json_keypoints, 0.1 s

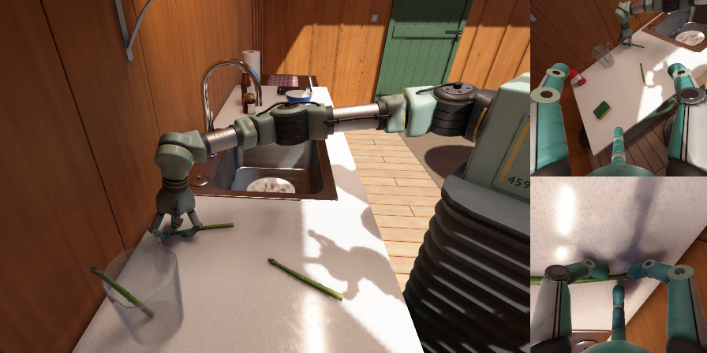R 589 -590 7, 12 -9 -99, 59 -79 15, 29, tips 0 -23 133, 20 11 133, -19 11 133. L 403 33 363, 36 -80 -47, -88 -46 11, 142, tips 0 82 147, 71 -41 147, -71 -41 147. Camera 790 3 540, -55 -65 -52, -76 65 0
{"right": {"points": [573.8, -578.9, 125.8, 574.0, -570.9, 3.5, 603.2, -609.6, 10.9], "thumb": [0.0, -22.7, 132.7], "index": [19.6, 11.4, 132.5], "middle": [-19.2, 11.1, 132.5]}, "left": {"points": [360.1, 129.7, 419.6, 331.8, -4.0, 371.9, 474.7, 70.3, 353.8], "thumb": [0.0, 82.0, 146.6], "index": [71.1, -41.0, 146.5], "middle": [-71.1, -41.0, 146.5]}}

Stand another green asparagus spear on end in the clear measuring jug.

{"right": {"points": [573.9, -578.7, 120.4, 577.0, -574.5, -1.1, 600.5, -605.7, 4.8], "thumb": [0.0, -18.2, 132.5], "index": [16.1, 9.6, 132.6], "middle": [-15.5, 9.2, 132.6]}, "left": {"points": [360.3, 129.8, 419.5, 332.0, -3.9, 371.8, 474.8, 70.5, 353.8]}}
